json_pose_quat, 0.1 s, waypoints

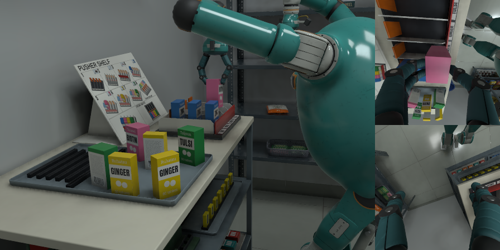R 311 -206 247, 0 -1 -100, 0 100 -1, 126, tips 0 -75 146, 12 74 147, -12 74 147. L 420 150 182, -6 14 -99, -94 -35 1, 40, tips 0 29 145, 12 -28 147, -12 -28 147. Base. Camera -387 1252 400, 63 -73 -27, -77 -64 -4
{"right": {"position": [0.311, -0.206, 0.247], "rotation": [0.002, -0.001, 1.000, -0.003], "gripper": 0.126, "thumb": [0.000, -0.075, 0.146], "index": [0.012, 0.074, 0.147], "middle": [-0.012, 0.074, 0.147]}, "left": {"position": [0.420, 0.150, 0.182], "rotation": [0.041, -0.818, 0.570, 0.063], "gripper": 0.040, "thumb": [0.000, 0.029, 0.145], "index": [0.012, -0.028, 0.147], "middle": [-0.012, -0.028, 0.147]}, "base": [0.000, 0.000, 0.000]}

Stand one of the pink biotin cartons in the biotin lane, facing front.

{"right": {"rotation": [0.002, 0.000, 1.000, 0.000]}, "left": {"position": [0.419, 0.150, 0.176], "rotation": [0.040, -0.819, 0.570, 0.062], "gripper": 0.025, "thumb": [0.000, 0.018, 0.143], "index": [0.012, -0.019, 0.145], "middle": [-0.012, -0.019, 0.145]}, "base": [0.000, -0.001, 0.000]}
